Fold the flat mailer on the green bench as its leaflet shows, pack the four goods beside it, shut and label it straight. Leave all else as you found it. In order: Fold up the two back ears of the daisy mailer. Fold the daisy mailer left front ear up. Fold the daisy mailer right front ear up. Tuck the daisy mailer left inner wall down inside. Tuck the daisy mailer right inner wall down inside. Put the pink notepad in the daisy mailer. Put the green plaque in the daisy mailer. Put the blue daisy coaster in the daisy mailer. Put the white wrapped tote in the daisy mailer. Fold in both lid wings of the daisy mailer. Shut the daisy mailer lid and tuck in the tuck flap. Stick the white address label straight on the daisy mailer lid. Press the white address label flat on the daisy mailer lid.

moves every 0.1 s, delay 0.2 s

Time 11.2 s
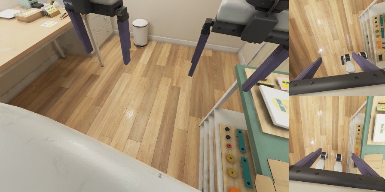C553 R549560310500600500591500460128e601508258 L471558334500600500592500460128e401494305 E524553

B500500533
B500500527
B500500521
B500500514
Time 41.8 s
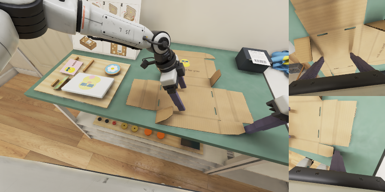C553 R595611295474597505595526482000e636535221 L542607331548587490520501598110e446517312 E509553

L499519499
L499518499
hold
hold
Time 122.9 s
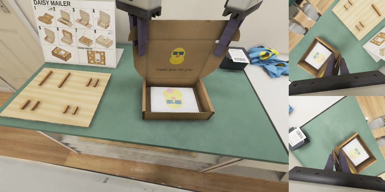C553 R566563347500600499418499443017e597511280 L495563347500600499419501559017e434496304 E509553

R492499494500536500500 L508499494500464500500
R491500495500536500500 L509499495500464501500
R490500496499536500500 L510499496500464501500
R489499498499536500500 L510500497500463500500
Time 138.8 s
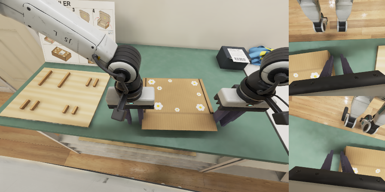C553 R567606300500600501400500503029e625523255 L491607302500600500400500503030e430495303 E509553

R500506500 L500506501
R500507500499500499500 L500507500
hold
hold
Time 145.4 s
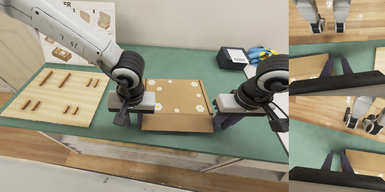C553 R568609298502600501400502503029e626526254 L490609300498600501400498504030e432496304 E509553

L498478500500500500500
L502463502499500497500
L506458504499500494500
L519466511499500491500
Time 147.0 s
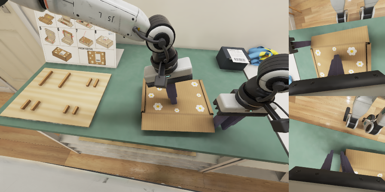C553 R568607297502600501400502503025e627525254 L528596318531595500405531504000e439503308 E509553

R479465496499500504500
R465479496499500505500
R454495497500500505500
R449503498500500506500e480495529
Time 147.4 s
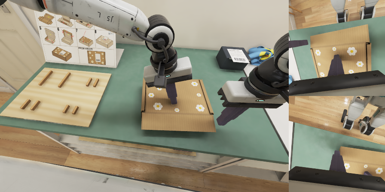C553 R559594296498600501400498503000e624519256 L528596318531595500405531503000e438503308 E509553

R448505498500500506500e477495530
R448505498499500506500
R452506498500500506500
R471510500
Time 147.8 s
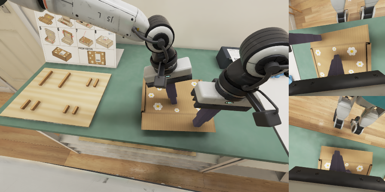C553 R537595294490600501401490503000e614517269 L528596318531595500405531503000e438503308 E509553

R490515503502500502500
R500517507506500501500
R502518507509500500500
R502517509510499499500
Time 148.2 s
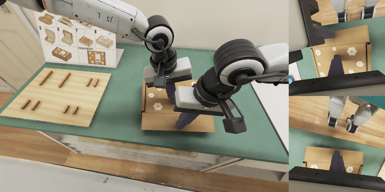C553 R529600295486599506401486503000e610520274 L528596318532595500405532503000e438503308 E509553

R502517511510499499500
R502516514509500500500
R502515518507500500500
R503511523505500499500e496503504
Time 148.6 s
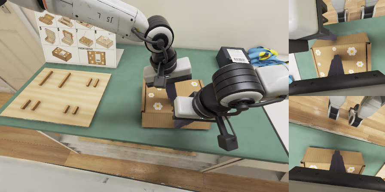C553 R529604299487597521401486500000e611522274 L528596318532595500405532503000e438503309 E509553

R503506524503500499500
R503501520
hold
R503500511501501500500
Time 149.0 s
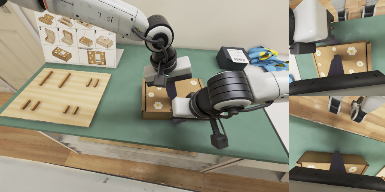C553 R529607304487596525401487499000e609523275 L528596319532595500405532503000e438504308 E509553

hold
R502499510
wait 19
R502498492
R504494477501501500526 L498511493
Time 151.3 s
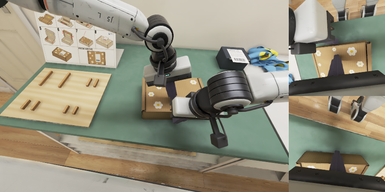C553 R529607304487596525401486499000e610523275 L528596319532595500405532503000e438504308 E509553

R514481477 L498499495499501502500
R526465491500500499500e525478469 L497485497
R535461501500497497500 L493475506500500498500
R539464508502494495500 L485474514500499496500
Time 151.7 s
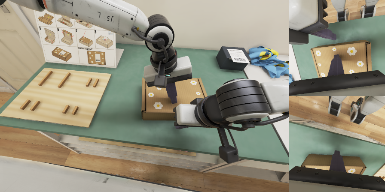C553 R533601297487595527401486500008e616518266 L528594317531595499405531503000e437502307 E509553

R542473518504489491500 L477486523499499495500
R544481526506485487500 L473497529499499494500
R543490533506484486500 L470503531500499495500
R541496536507484486500e506502489 L472503529500499495500
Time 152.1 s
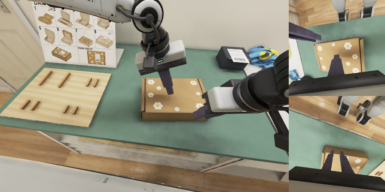C553 R550587302492595530401496487026e625515252 L520586325537593499407537502000e424504306 E509553

R541499537507483485500e504501492 L483502518
R540499538508483485500e504502492
R540499538508483486500
R540498538508483486500
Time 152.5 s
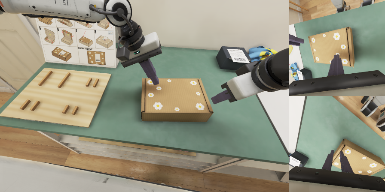C553 R568585317504592539409519463026e627516248 L511587335542591499409542501000e416508306 E509553

R539499537507483485500
R538499537507483485500
R539499537508483486500
R539499537508483486500e504505493
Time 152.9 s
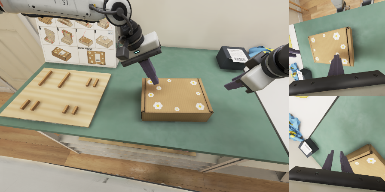C553 R585584334511586550427542445026e629519245 L511587335542591500409542501000e416508306 E509553

R538499537508483486500e503502494
R537498537508483486500
R537501537508483486500
R534505538508483486500
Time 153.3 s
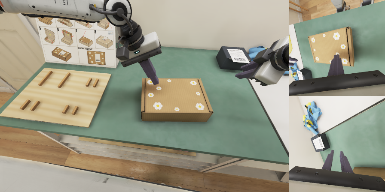C553 R602584350514577563454561436026e630521243 L511587335542591500409542501000e416508306 E509553

R526516538508482486500
R515524536508483487500
R506519522505490492500
R500507508
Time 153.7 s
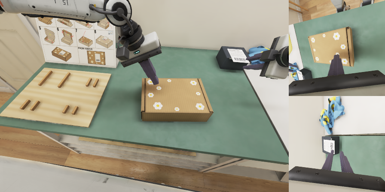C553 R616589366511567573485574435026e629525248 L511587335542591500409542501000e416508306 E509553

hold
hold
hold
hold
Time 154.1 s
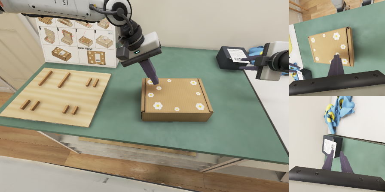C553 R616592370510564576492577436026e628526249 L511587335542591500409542501000e416508306 E509553

hold
L500501501
R500500500
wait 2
R503502513
R505503524e489498521
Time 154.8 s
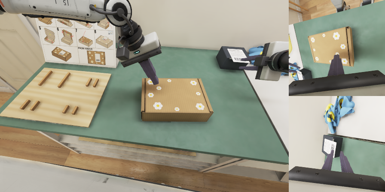C553 R616592370510564576492577436026e628526249 L511587335542591500409542501000e416508306 E509553

R504503523e489497519
R502499514e493498511
R501493506e497497504
R501488502e499494501
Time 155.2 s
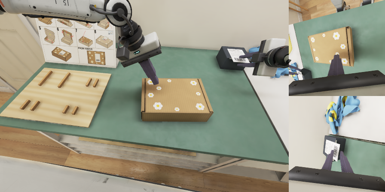C553 R618593378510564576492577436026e624525257 L511587335542591500409542501000e416508306 E509553

R501490501
hold
hold
R500500500500500500474
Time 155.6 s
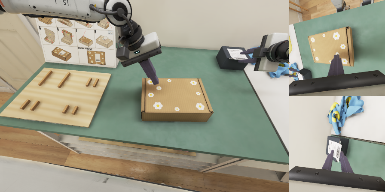C553 R618589379510564576492577436026e624524257 L511587335542591500409542501000e416508306 E509553

hold
hold
hold
hold
hold
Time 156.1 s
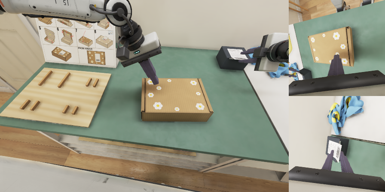C553 R618589379510564576492577436007e624524257 L511587335542591500409542501000e416508306 E509553

hold
hold
R499481496499499500500
R498461492498499500500
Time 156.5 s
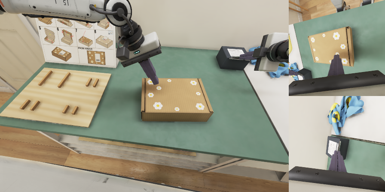C553 R618589379510564576492577436000e624524257 L511587335542591500409542501000e416508306 E509553

R492452487498499500500
R483461482498498500500
R475473477498498500500 L500500500
R468484473498499500500
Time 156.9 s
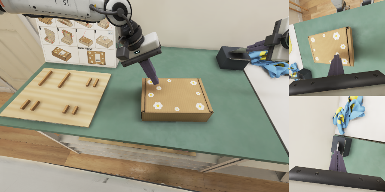C553 R614572373508566575493575434000e626517251 L511587335542591499409542501000e416508306 E509553

R464493471497499500500e503492489
R463499471497498501500e502493491
R462501471
R462501471498499500500
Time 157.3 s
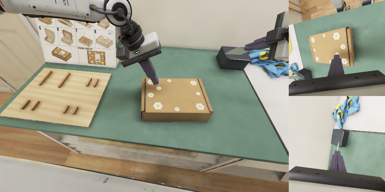C553 R599568361506569573495573432000e628514245 L511587335542591499409542501000e416508306 E509553

R462500471497498500500
R462500471497498500500
R462501470497499501500
R462501471498498501500e495490504
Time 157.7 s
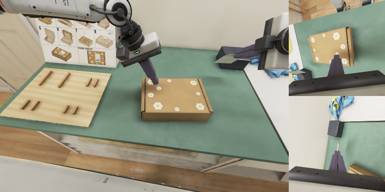C553 R583568348505571571496571430000e628513244 L511587335542591499409542501000e416508306 E509553

R462500472498498500500
R461500472497498500500
R459501475
R458502480497499500500
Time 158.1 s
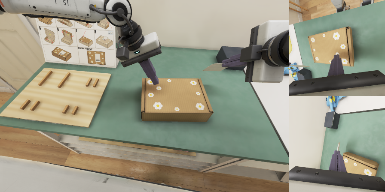C553 R566568336503573569497569427000e625508247 L511587335542591499409542501000e416508306 E509553

R455503485497498500500e475482530
R453503490497498501500e469482532
R452503495498498501500e465485534
R456504499498499500500e464489532
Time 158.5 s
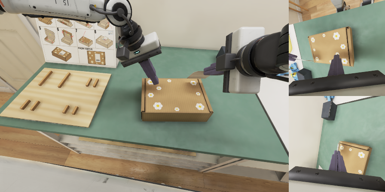C553 R547569329502575566499566425000e615501260 L511587335542591500409542501000e416508306 E509553

R472502500499499500500e477494519
hold
R500500500
hold
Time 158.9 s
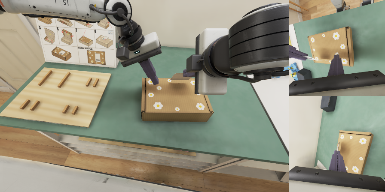C553 R535569328501576565500565424000e604498268 L511587335542591499409542501000e416508306 E509553

hold
hold
R500506502
R500511503
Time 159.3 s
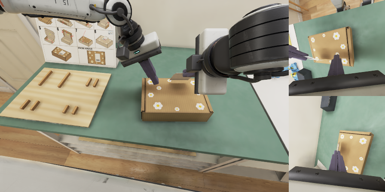C553 R535570328501576565500565424000e605498268 L511587335542591500409542501000e416508306 E509553

R500511503
R500510499
R500513490
R500517482 L504501500
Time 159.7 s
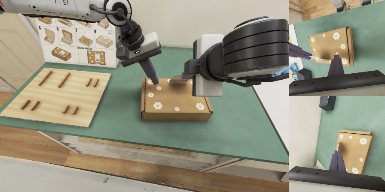C553 R535574329501576565500565424000e604500270 L511587335542591500409542501000e416508306 E509553

R500521481 L522504497
R500525484 L541508495e537498509
R501528489 L550511493
R500527493e496513510 L548512494
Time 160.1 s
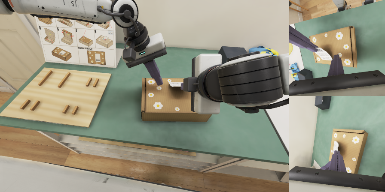C553 R535583322501576565500565424000e604505273 L520589334542591499409542501000e424508308 E509553

R499517496 L529515496
L510518499
L500513501
hold
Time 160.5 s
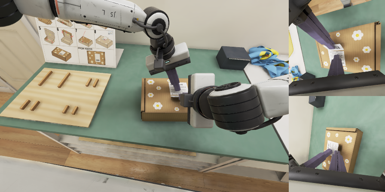C553 R535591320501576565499565424000e603509276 L534595332542591499409542501000e437511310 E509553

hold
hold
R500499500500499501510
hold
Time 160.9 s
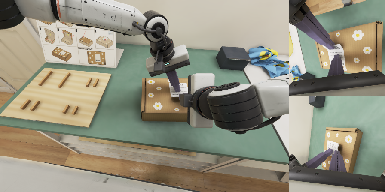C553 R535591320501576565500565424000e603509276 L534595332542591500409542501000e437511311 E509553

hold
hold
hold
R499500499499500500500
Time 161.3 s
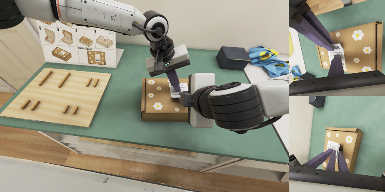C553 R535591320500576565500565424010e603509276 L534595332543591499409543501000e437511311 E509553

R500500498497500500500
R501501493494500500500
R501501489492500500500
R500501487491500500500
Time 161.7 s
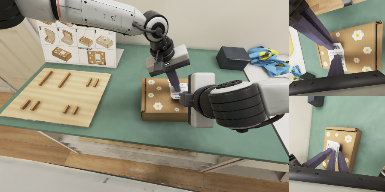C553 R535591318500579561500561421010e604508275 L534595332543590500410543501000e437511311 E509553

R500498489492500500500
R500492494
R501494506 L499504501
R501504521e496502503 L499498502
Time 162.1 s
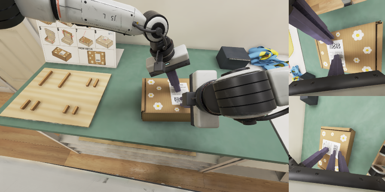C553 R534589314500585553500553415010e604505273 L534595332543590500410543501000e437511311 E509553

R500513524 L499495509
R500518513 L499495520
R500516503 L499502519
L500509510
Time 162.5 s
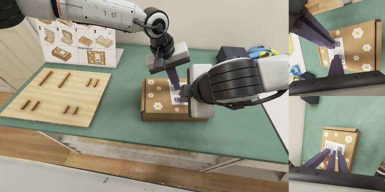C553 R535593321501585553500553415010e603508275 L533593336542591499409542501000e437512311 E509553

R500507499 L500511503
L500507501
hold
hold
